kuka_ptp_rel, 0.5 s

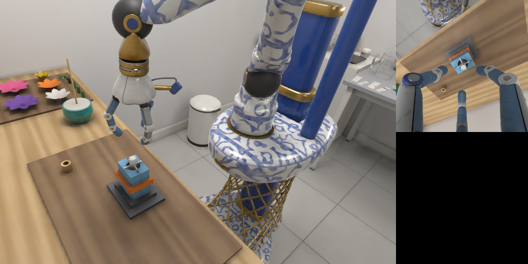R joints -47 23 -68 110 25 61 -60, 460 -60 230, 4 0 -100, 88 47 3, 62, tips 0 -40 147, 34 20 147, -33 19 147. Torso joints 493. Base. Camera 706 392 602, -58 -57 -59, -74 66 9

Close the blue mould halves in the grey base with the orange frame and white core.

PTP_REL {A1 -4.21, A2 -3.63, A3 -3.00, A4 0.88, A5 -3.64, A6 0.88, A7 2.73}
GRIP(69.6)
